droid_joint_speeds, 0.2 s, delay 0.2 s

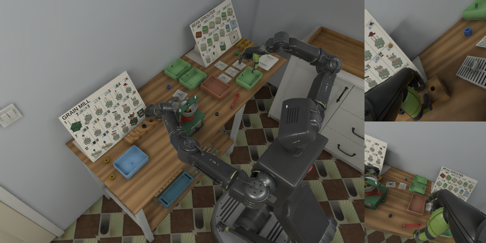R joints 144 71 -108 109 -82 81 -127, 438 -311 320, 4 25 -97, 98 -18 -1, 53, tips 15 0 125, 15 92 125, 7 44 74, -10 40 66, -21 39 60. L joints 88 6 -105 36 75 -46 41, 737 95 26, 6 0 -100, -100 1 -6, 7, tips 18 -31 106, 18 -63 108, 6 -43 75, -10 -40 67, -22 -39 60. Torso joints 337. Base. Camera -21 680 1287, 40 -43 -81, -75 -67 -1

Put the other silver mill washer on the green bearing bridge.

[0.00, 0.00, 0.00, 0.00, 0.00, 0.00, 0.00, 0.45, 0.000, 0.000, 0.000, 0.000, 0.000, 0.000, 0.000, 0.000, 0.000, 0.000, 0.000, 0.000, 0.000, 0.000, 0.000, 0.00, 0.00, 0.00, 0.00, 0.00, 0.00, 0.00, 1.00, 0.000, 0.000, 0.000, 0.000, 0.016, -0.004, 0.000, 0.000, 0.000, 0.000, 0.000, 0.000, 0.000, 0.000, 0.000, 0.000, 0.000, 0.000, 0.00]
